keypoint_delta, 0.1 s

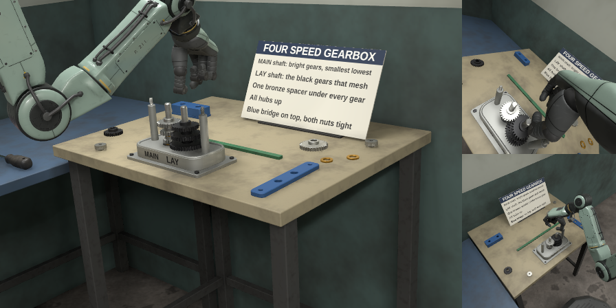R -115 334 1447, -11 99 5, 39 0 92, 17, tips 23 30 129, 23 81 130, 8 53 87, -13 49 77. Base. Camera 494, -2 32 95, 100 6 0

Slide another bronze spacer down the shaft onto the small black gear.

R549496485499500511504500498t500500500i500500500m500499503r500500502 B500500500
